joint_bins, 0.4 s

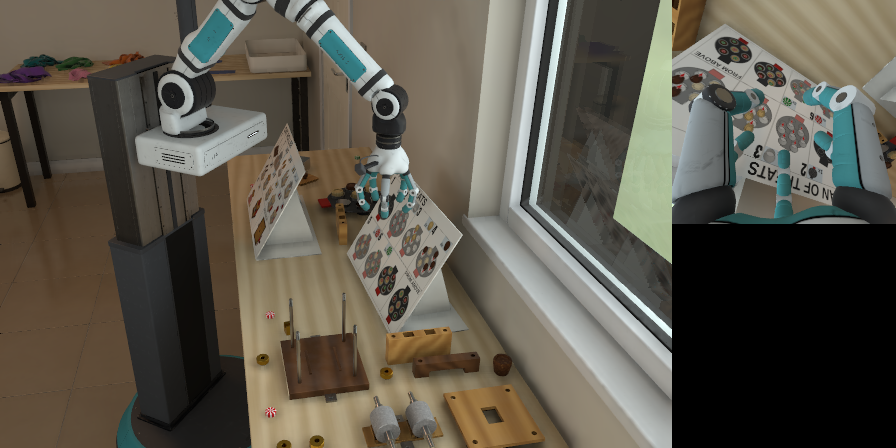R joints -4 33 101 0 46 -104, 604 36 1112, 0 0 -100, -29 96 0, 83, tips 0 -49 147, 47 -15 147, 29 40 147, -29 40 147, -47 -15 147. Torso joints 872. Base. Camera 1098 -1278 1773, -39 80 -46, 90 43 0

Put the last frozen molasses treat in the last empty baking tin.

128 127 129 128 128 129 133 128 128 128 128 128 128 128 128 128 128 128 128 128 128 128 128 195 60 128
